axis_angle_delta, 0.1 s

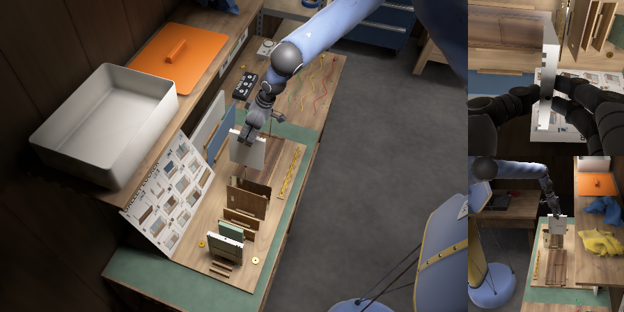R 792 -180 387, 26 6 -96, -9 100 4, 10, tips 0 -16 176, 15 16 177, -15 16 177. Base. Camera 467 570 1332, 28 -54 -79, -90 -44 -1

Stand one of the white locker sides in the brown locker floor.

position: 0.0 0.0 -0.5; rotation: 1.00 0.03 0.05 0.1; gripper: 0.0; thumb: 0.0 2.4 -1.2; index: 0.0 -2.0 -0.9; middle: 0.0 -2.0 -0.8
base: 0.0 0.0 0.0
